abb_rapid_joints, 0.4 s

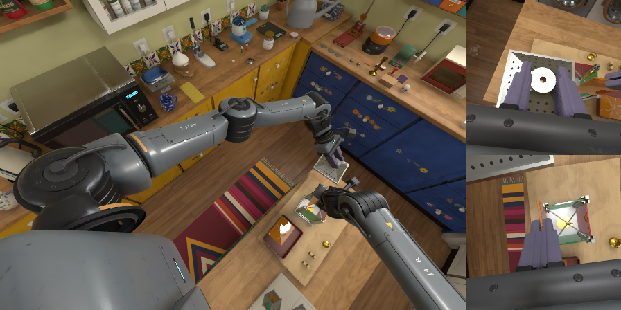R joints 82 16 -109 84 -51 -26 -41, 578 -32 261, 43 10 -90, 24 -97 0, 2. L joints 71 9 -81 28 -50 30 -146, 697 29 308, 18 -74 -64, -97 -24 0, 31. Torso joints 786. Base. Camera 195 50 957, 25 35 -90, 81 -58 0
T_ROB_R: MoveAbsJ [81.8,16.3,-109.0,83.8,-51.4,-26.2,-40.7], vmax, fine, tool0;
T_ROB_R: g_MoveTo 2.1;
T_ROB_L: MoveAbsJ [71.4,9.4,-81.4,28.5,-50.0,29.9,-145.9], vmax, fine, tool0;
T_ROB_L: g_MoveTo 31.1;
Set_torso [786.3];
Set_base [0.0,0.0,0.0];

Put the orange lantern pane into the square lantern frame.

T_ROB_R: MoveAbsJ [80.9,15.9,-109.5,82.8,-50.1,-26.4,-41.6], vmax, fine, tool0;
T_ROB_R: g_MoveTo 0.0;
T_ROB_L: g_MoveTo 0.0;
Set_base [0.0,-0.1,0.0];
